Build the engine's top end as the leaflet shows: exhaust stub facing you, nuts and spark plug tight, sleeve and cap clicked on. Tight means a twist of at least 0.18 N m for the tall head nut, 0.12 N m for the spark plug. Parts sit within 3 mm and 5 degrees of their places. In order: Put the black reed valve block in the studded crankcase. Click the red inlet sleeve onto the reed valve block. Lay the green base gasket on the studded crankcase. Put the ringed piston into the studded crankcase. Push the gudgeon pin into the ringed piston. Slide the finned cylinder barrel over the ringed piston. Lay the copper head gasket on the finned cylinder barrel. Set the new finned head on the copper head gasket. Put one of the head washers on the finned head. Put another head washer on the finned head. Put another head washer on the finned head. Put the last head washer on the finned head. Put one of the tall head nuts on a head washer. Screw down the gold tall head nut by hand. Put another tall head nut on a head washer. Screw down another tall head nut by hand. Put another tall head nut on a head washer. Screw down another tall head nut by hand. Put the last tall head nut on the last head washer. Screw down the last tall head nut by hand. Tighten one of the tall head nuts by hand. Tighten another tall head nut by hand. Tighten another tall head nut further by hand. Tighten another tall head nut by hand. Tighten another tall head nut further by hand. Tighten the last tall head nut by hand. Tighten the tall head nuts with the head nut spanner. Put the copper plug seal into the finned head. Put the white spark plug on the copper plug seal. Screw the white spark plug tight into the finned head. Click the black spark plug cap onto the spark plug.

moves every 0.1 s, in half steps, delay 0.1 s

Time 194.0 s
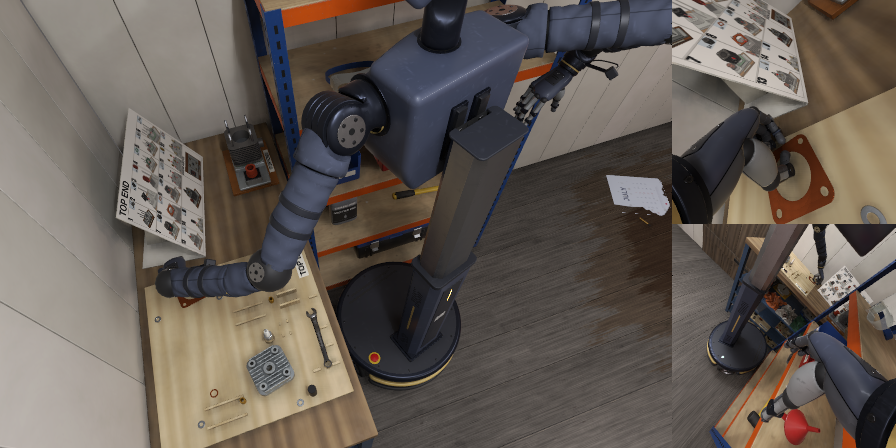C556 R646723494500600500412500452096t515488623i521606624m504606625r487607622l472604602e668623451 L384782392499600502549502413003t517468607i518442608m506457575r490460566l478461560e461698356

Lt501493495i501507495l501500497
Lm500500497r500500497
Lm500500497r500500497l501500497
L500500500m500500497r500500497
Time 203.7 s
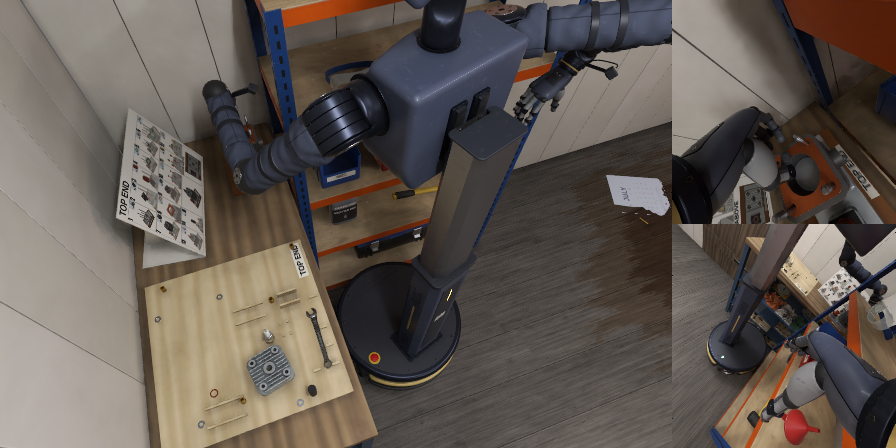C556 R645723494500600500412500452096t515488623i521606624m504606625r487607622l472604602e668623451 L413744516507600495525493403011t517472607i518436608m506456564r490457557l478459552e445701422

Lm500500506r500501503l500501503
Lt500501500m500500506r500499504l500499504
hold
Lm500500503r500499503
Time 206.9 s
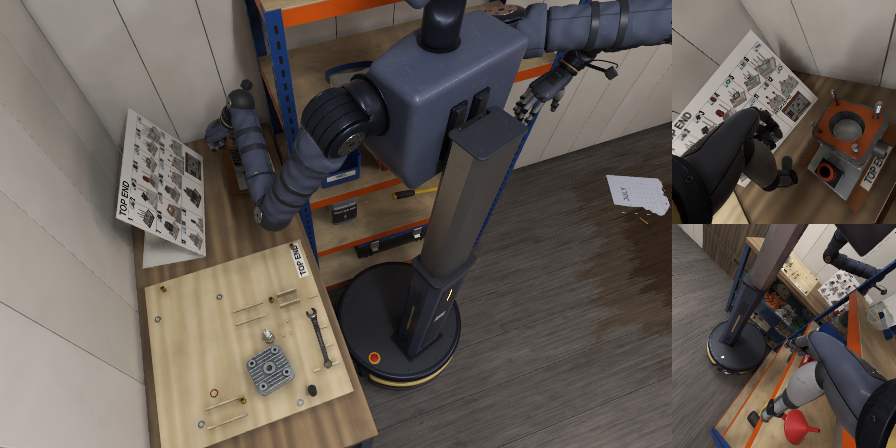C556 R645723494500600500412500452096t515488623i521606624m504606625r487607622l472604602e668623451 L412736479506600504599495488019t517477606i517430608m506456574r490460566l479460560e457713402

L506518427498462500500
L508518426498462500500
L508518424498462500500
L509516420498462500500
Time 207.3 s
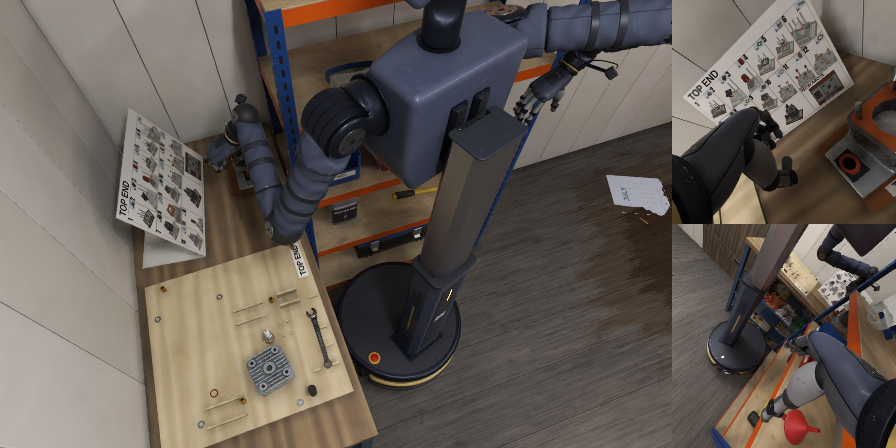C556 R645723494500600500412500452096t515488623i521606624m504606625r487607622l472604602e668623451 L414740463504600505599495516019t517477606i517430608m506456574r490460566l479460560e464716394

L508514418498464500500
L510512416498464500500e532504458
L511512413498462500500e532502458
L513512413498462500500e536502459
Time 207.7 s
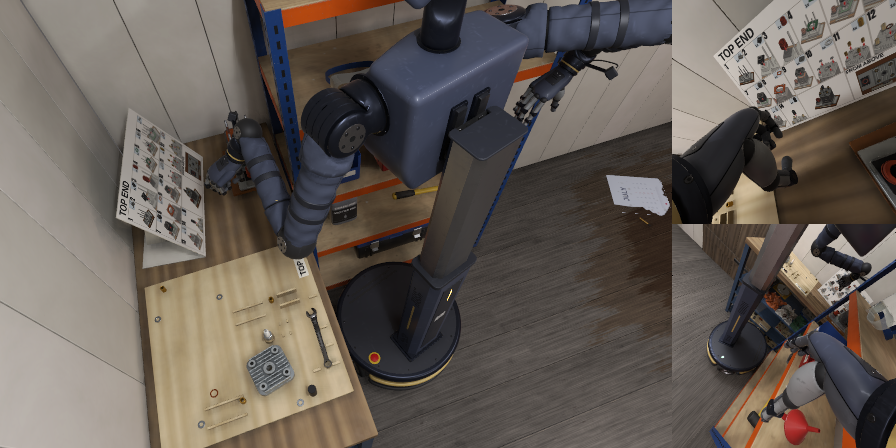C556 R645723494500600500412500452096t515488623i521606624m504606625r487607622l472604602e668623451 L416742445502600505590496543019t517477606i517430608m506456574r490460566l479460560e472717386

L513510413498462500500e539500463
L515508411498462498500
L514506409498464498500
L516506406498464500500
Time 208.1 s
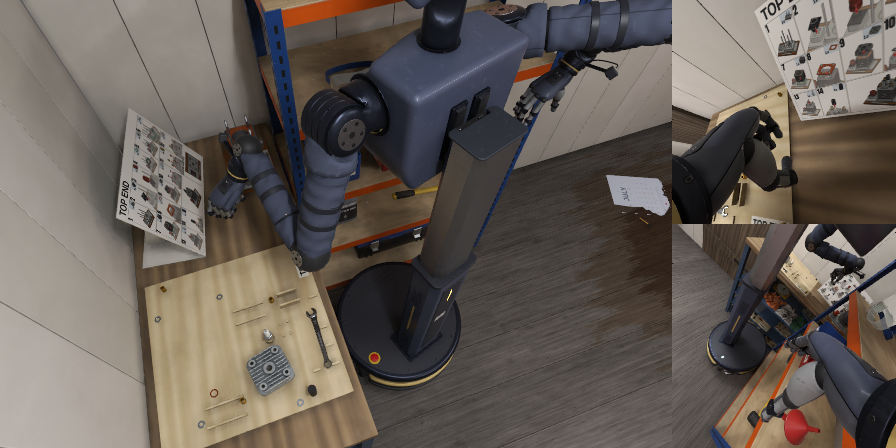C556 R645723494500600500412500452096t515488623i521606624m504606625r487607622l472604602e668623451 L419744426501600505574496567019t517477606i517430608m506456574r490460566l479460560e481717377

L517504404498462500500
L519502403498462500500e542492466
L519500403498462500500e540490466
L521498401498462498500e543490472
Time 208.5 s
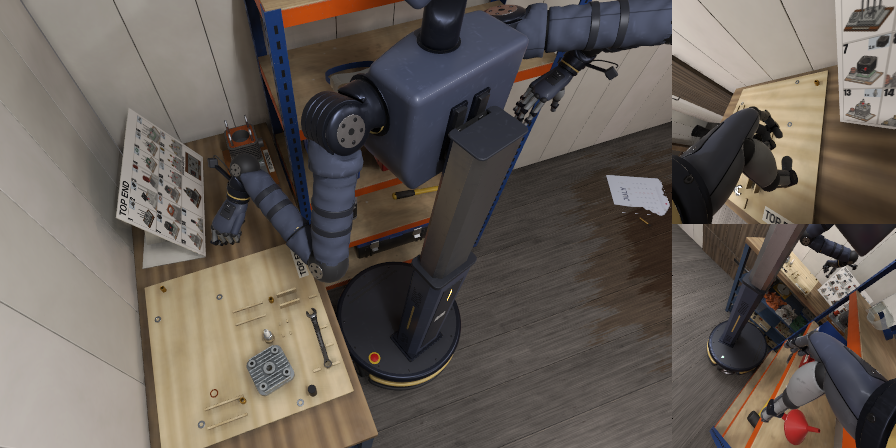C556 R645723494500600500412500452096t515488623i521606624m504606625r487607622l472604602e668623451 L423745407499600505556496583019t517477606i517430608m506456574r490460566l479460560e491716369

L521496401498462498500e544490476
L523494401498464498500e542488478
L525494400498462498500e541488481
L527492400498462498500e542494495
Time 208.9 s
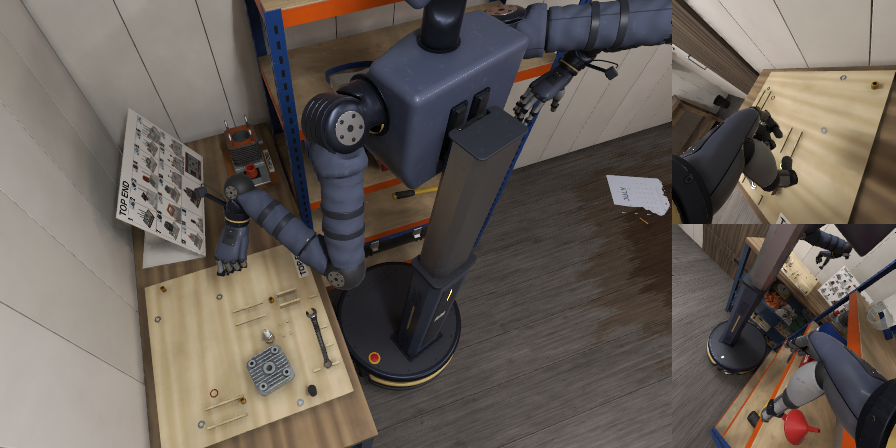C556 R645723494500600500412500452096t515488623i521606624m504606625r487607622l472604602e668623451 L428744383499600504527497596019t517477606i517430608m506456574r490460566l479460560e501714364

L527490400496462501500e544502513
L528490399498462500500e539510526
L528490399498464498500e528514533
L531490401498464498500e516514535
